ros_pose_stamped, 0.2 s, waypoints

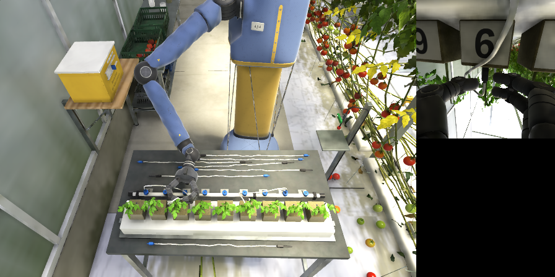R 997 -337 967, 100 -3 -2, 3 100 1, 25, tips 0 -24 159, 15 23 160, -15 23 160. Base. Camera 1507 -84 2056, -63 -13 -77, -15 99 -4
pose: {position: {x: 0.9965, y: -0.3366, z: 0.9669}, orientation: {x: 0.014, y: 0.712, z: -0.005, w: 0.702}}
gripper: {position: 0.0245}
thumb: {thumb_x: 0.0000, thumb_y: -0.0242, thumb_z: 0.1587}
index: {index_x: 0.0152, index_y: 0.0226, index_z: 0.1602}
middle: {middle_x: -0.0152, middle_y: 0.0230, middle_z: 0.1600}
base: {forward: 0.0000, left: 0.0000, turn_left: 0.000}

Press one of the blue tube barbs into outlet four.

pose: {position: {x: 0.9847, y: -0.3364, z: 0.9698}, orientation: {x: 0.014, y: 0.712, z: -0.005, w: 0.702}}
gripper: {position: 0.0229}
thumb: {thumb_x: 0.0000, thumb_y: -0.0228, thumb_z: 0.1587}
index: {index_x: 0.0152, index_y: 0.0220, index_z: 0.1599}
middle: {middle_x: -0.0152, middle_y: 0.0227, middle_z: 0.1597}
base: {forward: 0.0001, left: -0.0003, turn_left: 0.000}
